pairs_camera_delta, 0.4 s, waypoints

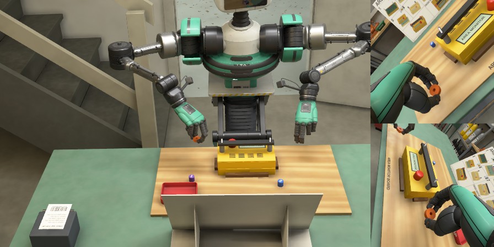R 41 50 1888, 7 86 51, 78 27 -56, 18, tips 14 31 124, 23 63 125, 5 64 124, -10 43 56, -22 41 51. L 419 51 1917, 7 85 52, 27 -52 81, 18, tips 15 -30 124, 24 -63 125, 6 -62 124, -10 -43 56, -22 -42 51. Base. Camera 1151, -6 -85 -53

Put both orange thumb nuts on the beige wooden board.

R: position x=-22 y=+46 z=+43 rotation rx=+2.1 ry=+21.1 rz=+12.2 grip=-15 thumb thumb_x=+4 thumb_y=+26 thumb_z=-10 index index_x=-2 index_y=-15 index_z=-6 middle middle_x=+0 middle_y=-12 middle_z=-5 ring ring_x=+0 ring_y=+0 ring_z=+0 little little_x=+1 little_y=+0 little_z=+0 | L: position x=+29 y=+25 z=+30 rotation rx=+1.2 ry=+13.8 rz=+8.3 grip=-15 thumb thumb_x=+3 thumb_y=-25 thumb_z=-9 index index_x=-2 index_y=+14 index_z=-5 middle middle_x=+0 middle_y=+10 middle_z=-4 ring ring_x=+0 ring_y=+1 ring_z=+0 little little_x=+0 little_y=+0 little_z=+0 | base forward=+0 left=+0 turn_left=+0.0
